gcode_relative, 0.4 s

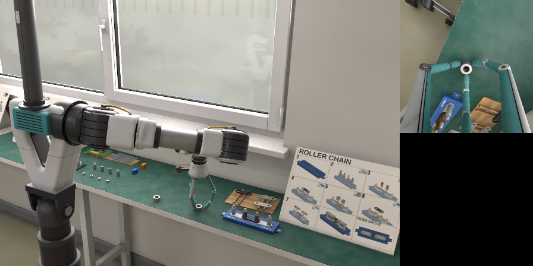R 475 -312 17, 0 0 -100, 100 -7 0, 35, tips 0 -24 199, 20 12 200, -21 12 199. Base. Camera -847 -948 893, 84 41 -35, 44 -90 1

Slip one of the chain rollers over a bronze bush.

G91 G1 X0.0 Y0.0 Z0.0 A0.0 B0.0 C0.0 S11.9
M100 (thumb) 0.0 5.1 0.0
M100 (index) -1.7 -0.3 -0.9
M100 (middle) 4.8 -1.9 0.0
